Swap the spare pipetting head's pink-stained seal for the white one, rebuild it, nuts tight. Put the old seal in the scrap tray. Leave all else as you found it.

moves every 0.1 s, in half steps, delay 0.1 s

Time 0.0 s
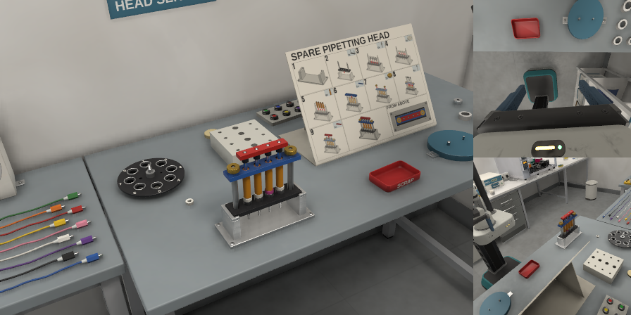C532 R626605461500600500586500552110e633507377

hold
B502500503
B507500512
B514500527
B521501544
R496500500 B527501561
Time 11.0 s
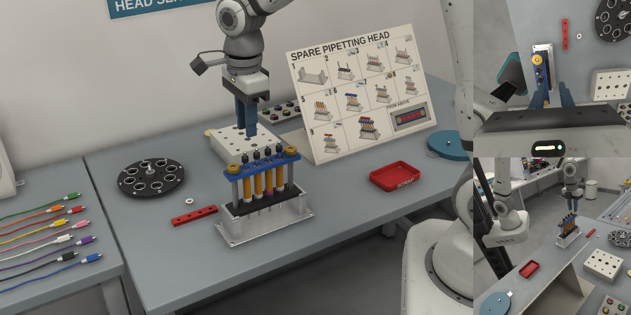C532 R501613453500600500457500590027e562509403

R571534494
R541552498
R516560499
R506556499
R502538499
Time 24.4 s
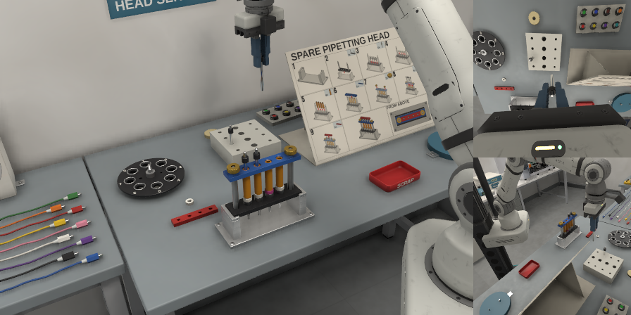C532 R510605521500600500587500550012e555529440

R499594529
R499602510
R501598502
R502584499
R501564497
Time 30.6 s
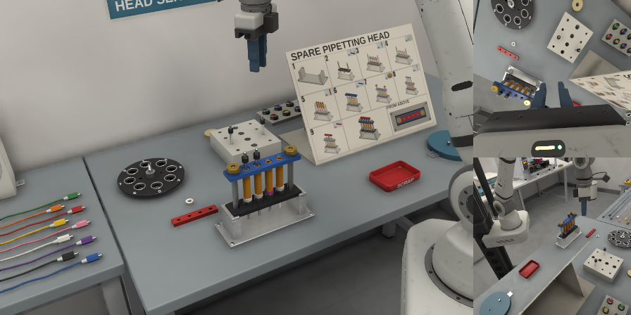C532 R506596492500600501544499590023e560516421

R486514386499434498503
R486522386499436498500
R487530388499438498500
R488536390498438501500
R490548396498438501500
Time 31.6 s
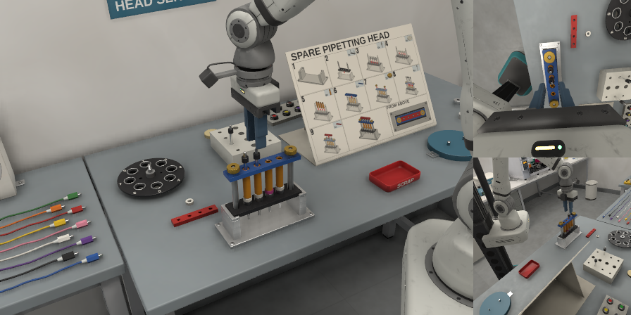C532 R503619447500600500457500590026e565508400

R500546500
R501524502500500500482
R500508500
hold
R500500500
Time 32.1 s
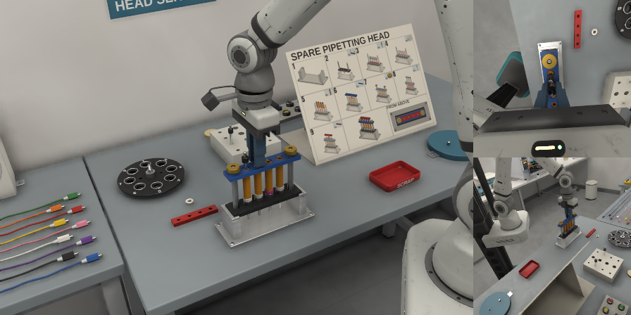C532 R503628447500600500457500590013e560510403

hold
hold
R500500500500500500495
R500500500500500500504
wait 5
R500478500
R500452500
R500422500
R500410504500504500500
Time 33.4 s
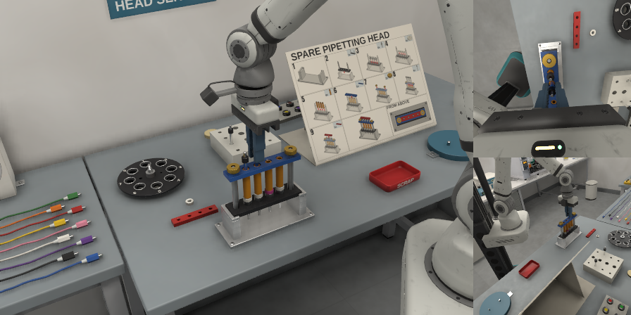C532 R502623447500600500457500590012e562509402

R496424528500522500500
R491454557500542500500
R485494587500562500500
R483518602500572500500
R485532605500578500500
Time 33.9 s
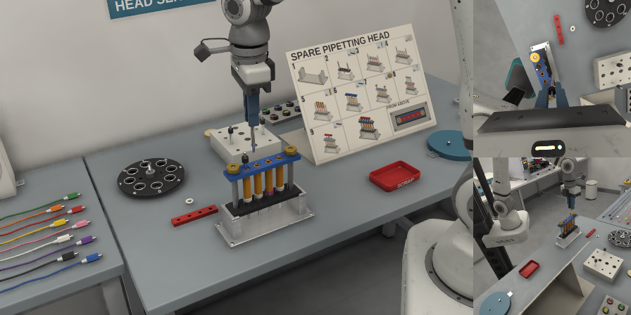C532 R501609456500600500481500598013e564509403

R484532608500578500500
R484532608500578500500
R483532607502578499500
R483532607502578499500
R482532605503578501500
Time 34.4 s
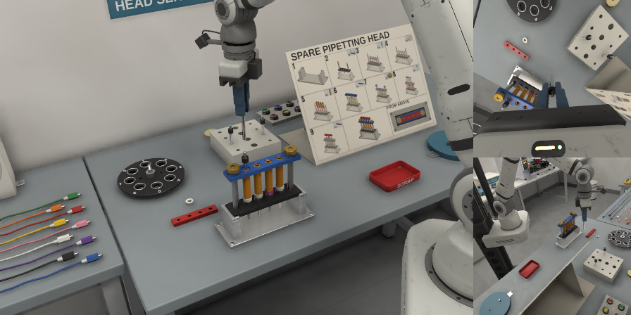C532 R496617483501600499547500588013e552519421

R485532601501576502500
R487536590501570502500
R492544564500548500500
R493554535502524499500
R496552512
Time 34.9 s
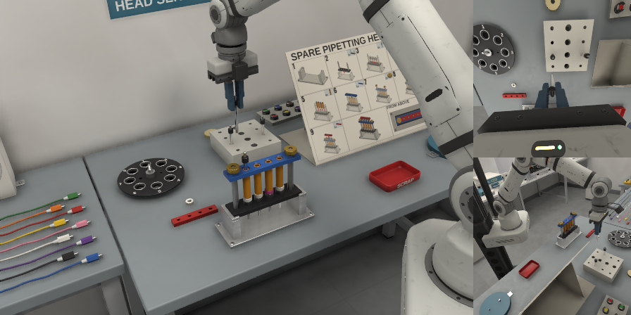C532 R492626506501600499589500546013e545533438

R499544503501502502500
R502528499
R502518499
hold
hold
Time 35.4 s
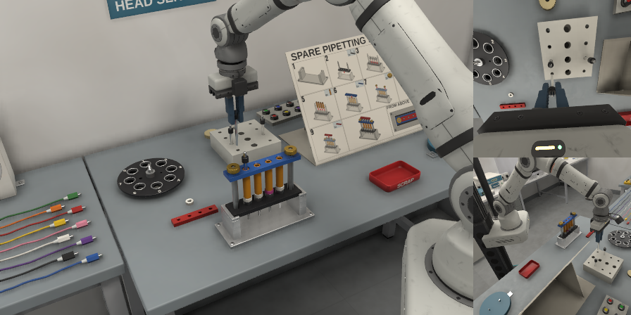C532 R492636508500600500590500543013e543537441

hold
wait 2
R500502500
R501506502
R501510502
R501512502
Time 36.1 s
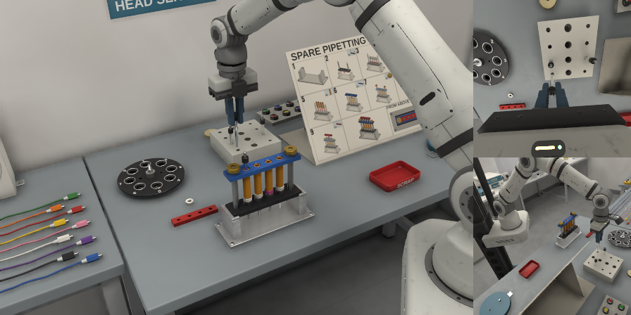C532 R492637508500600500590500543013e542537442

R502510499
R502508499
R500506500
R500506500
R500508500
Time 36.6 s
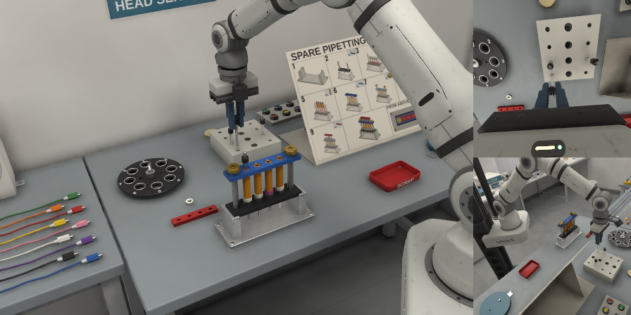C532 R492639508500600500590500543013e542538442

R502510499
R500510500
R500512500
R500512500
R502512499
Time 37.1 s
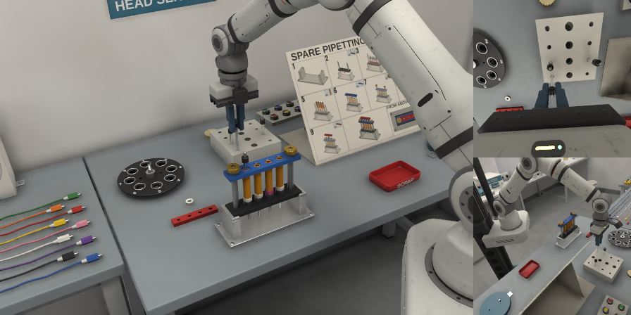C532 R492641508500600500590500543013e541539443

R500510500
R500510500
R500512500
R500512500
R500512500
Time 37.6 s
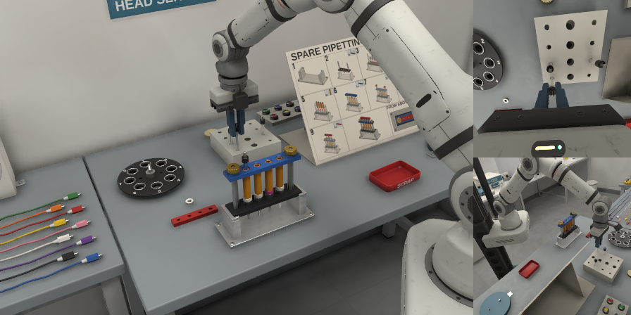C532 R492645508500600500590500543013e541540444

R500510500
R500510500
R500512500
R500512500
R502512499
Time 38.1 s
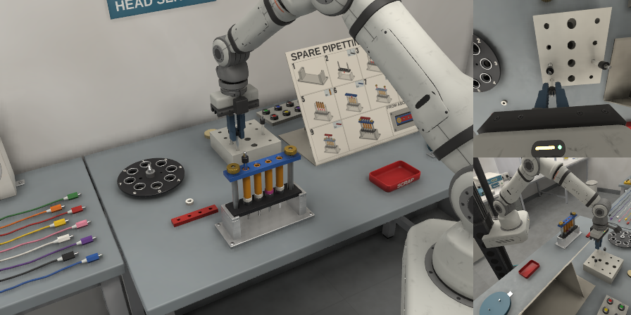C532 R492648508500600500590500543013e540542445

R502508499
R500506500
R500504500500500500510
R500502500500500500508
hold
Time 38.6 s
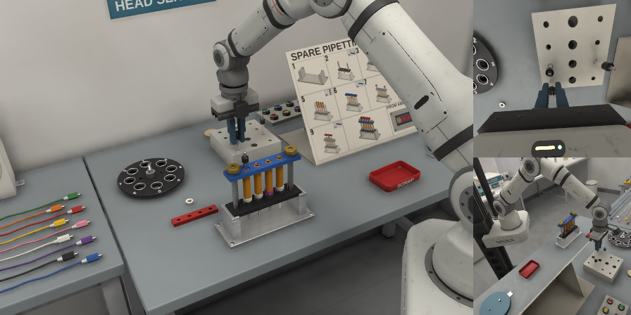C532 R492650508500600500590500543013e540543445

hold
hold
hold
hold
hold
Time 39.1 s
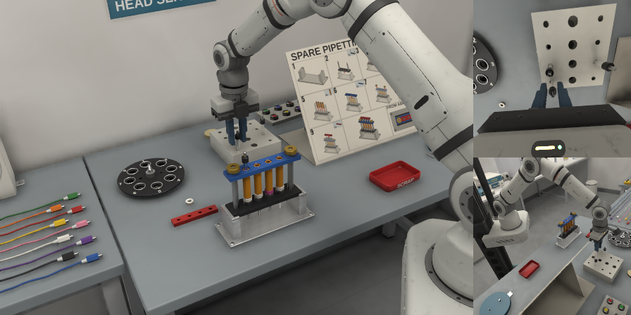C532 R492650508500600500590500543021e540543445

R500476500
R499452498
R500420496
R502408487500496500500
R502408466500478500500
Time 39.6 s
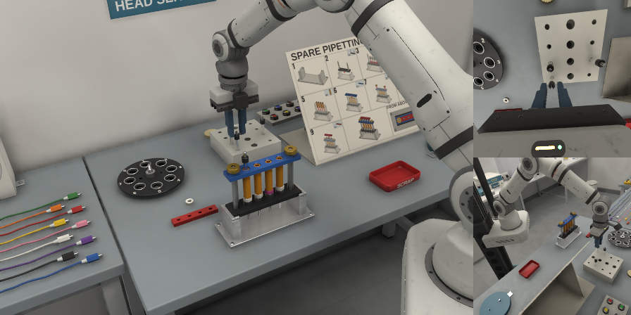C532 R492642508500600500590500543021e541539443

R504424439499456498503
R505446412499436498500
R505464398500426500500
R506472391500422500500
R507474390500422500500
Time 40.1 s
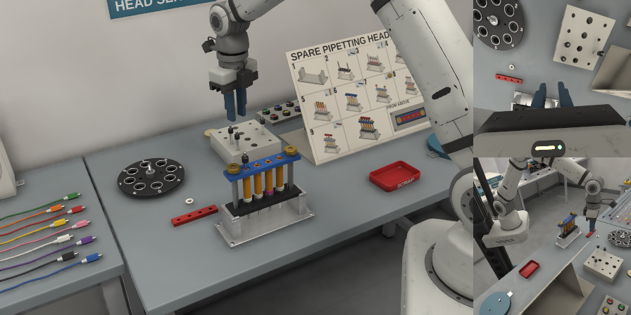C532 R493625492500600500566500575024e548525429

R507476390500424500500
R507476390499424498503
R506474391499422498500
R506476391497422499500
R507480397498426501500
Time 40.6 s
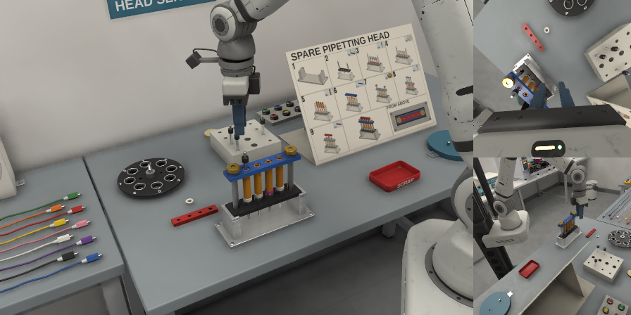C532 R495618464500600501505499600027e556513411

R506488407498432501500
R504512434500452500500
R500540462499474498500
R501556486
R500554496
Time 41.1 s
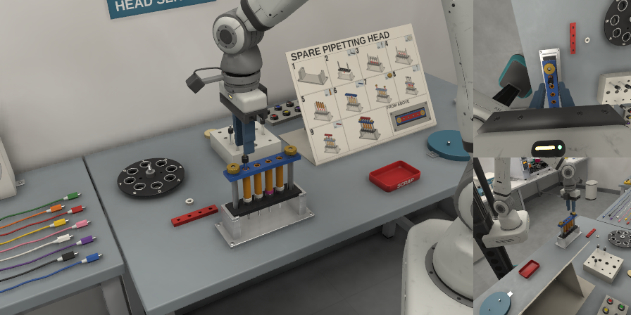C532 R497619444500600500457500591027e561509401

R500536500
R500520500500500500482
R500508500
hold
hold
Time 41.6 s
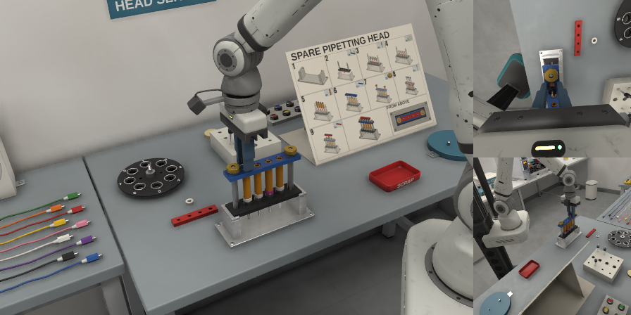C532 R497628444501600500457500590015e557511403

hold
hold
R500476500500500500495
R500450500500500500504
R501416502
R504402507500504500500
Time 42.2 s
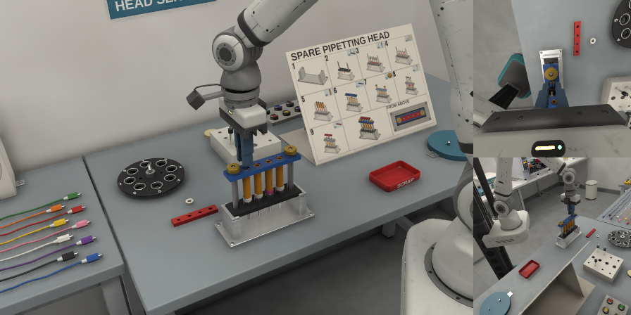C532 R497623444501600500457500590012e559510402

R509412534500522500500
R517438569500542500500
R523466599500558500500
R526482611500566500500
R529488611500568500500
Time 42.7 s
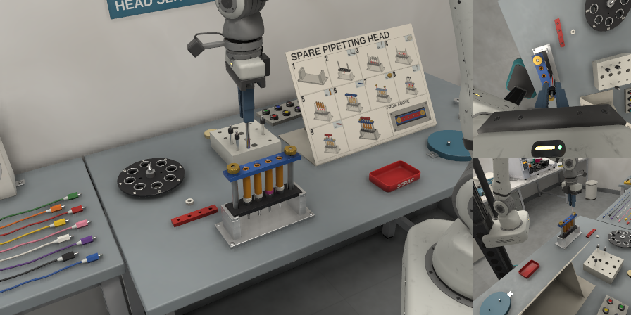C532 R499605455500600500480500598012e565508402

R527490613500568500500
R528490614500568500500
R528490614502570499500
R528490614502570499500
R527490613500570500500
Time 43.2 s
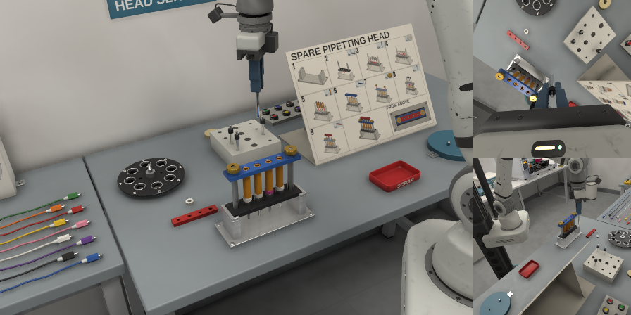C532 R506602484500600499539501592012e561514416

R529496611500572500500
R528506610500572500500
R524530596500562500500
R518556576500548500500
R512580547502526499500
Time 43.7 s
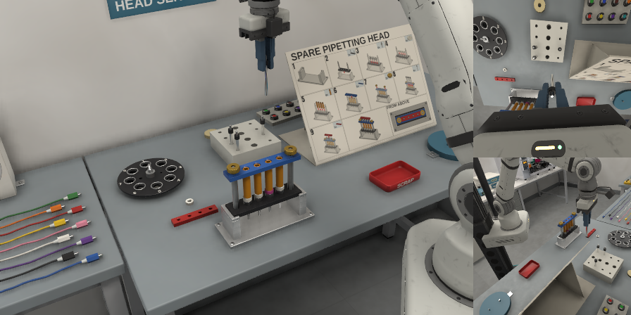C532 R512603511500600498584501554012e558524434

R506594525502510499500
R502602508
R500600504
R500584500
R499562498
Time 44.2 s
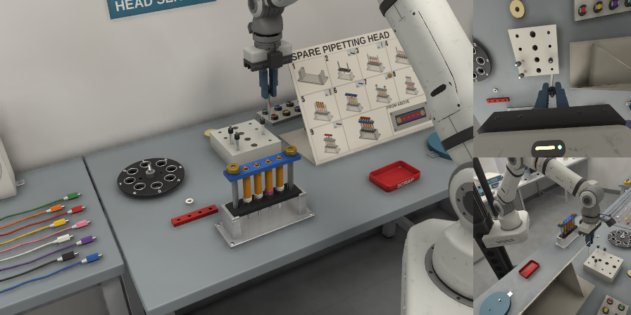C532 R513626518500600499590500543012e554532444

R501538497
R502520499
R500508500
hold
hold
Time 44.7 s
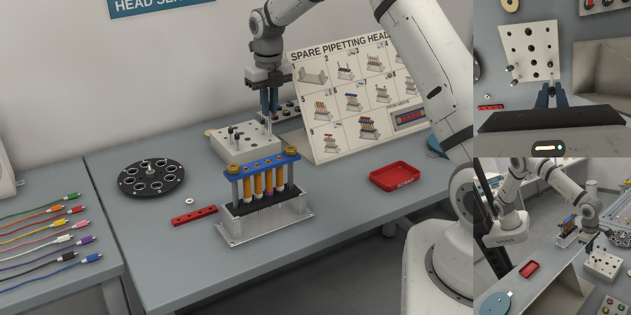C532 R514636518500600499590500543012e553535446

hold
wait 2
R500500500
R502506499
R502510499
R500512500
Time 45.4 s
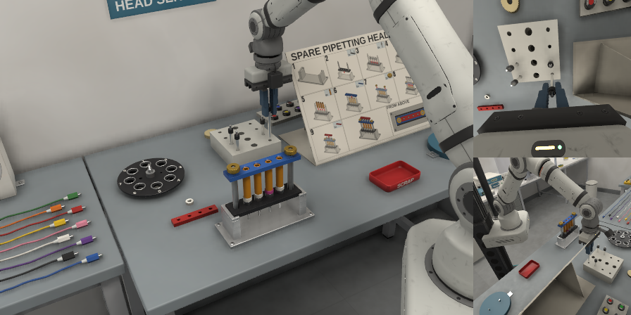C532 R514637518500600499590500543012e553535446

R500508500
R500508500
R500506500
R500506500
R500508500
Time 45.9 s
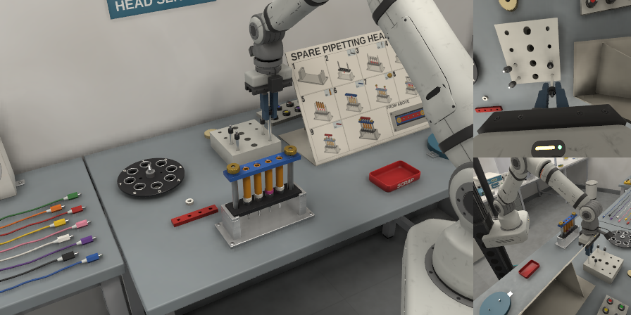C532 R513639518500600499590500543012e553536447

R500510500
R500512500
R500512500
R502512499
R502510499
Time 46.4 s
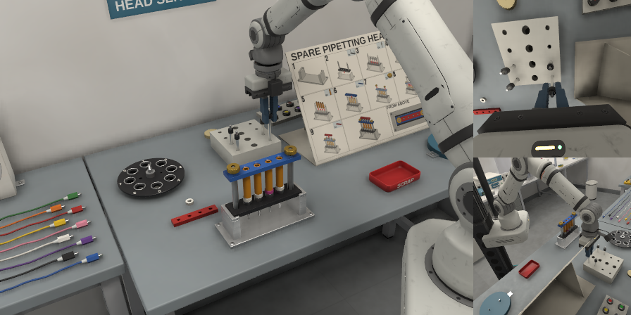C532 R513642518500600499590500543012e552537448

R500510500
R500510500
R500512500
R500512500
R500512500
